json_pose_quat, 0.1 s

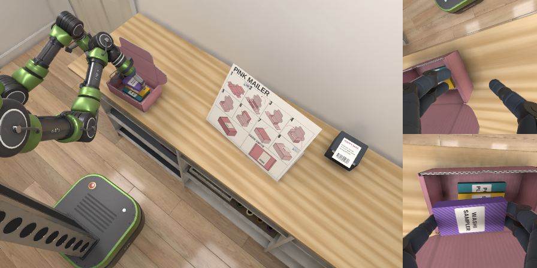R 583 -30 118, 15 1 -99, -7 100 0, 90, tips 0 -52 145, 12 54 146, -12 54 147. L 568 175 133, 0 -31 -95, 44 85 -28, 57, tips 0 37 146, 12 -35 147, -12 -38 147. Base. Camera 104 -732 1117, 38 27 -88, 57 -82 0
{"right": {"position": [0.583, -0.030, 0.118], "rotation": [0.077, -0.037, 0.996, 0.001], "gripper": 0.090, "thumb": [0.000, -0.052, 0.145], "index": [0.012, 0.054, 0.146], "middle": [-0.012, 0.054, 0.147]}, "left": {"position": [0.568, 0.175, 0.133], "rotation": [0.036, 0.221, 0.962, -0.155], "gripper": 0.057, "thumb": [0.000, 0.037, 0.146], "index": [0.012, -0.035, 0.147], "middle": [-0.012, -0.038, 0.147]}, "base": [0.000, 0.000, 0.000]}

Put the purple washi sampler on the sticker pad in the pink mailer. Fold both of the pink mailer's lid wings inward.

{"right": {"position": [0.601, -0.004, 0.100], "rotation": [0.080, -0.002, 0.997, 0.001], "gripper": 0.075, "thumb": [0.000, -0.036, 0.145], "index": [0.012, 0.041, 0.146], "middle": [-0.012, 0.040, 0.148]}, "left": {"position": [0.599, 0.174, 0.155], "rotation": [0.049, 0.390, 0.903, -0.176], "gripper": 0.035, "thumb": [0.000, 0.025, 0.146], "index": [0.012, -0.023, 0.147], "middle": [-0.012, -0.026, 0.147]}}
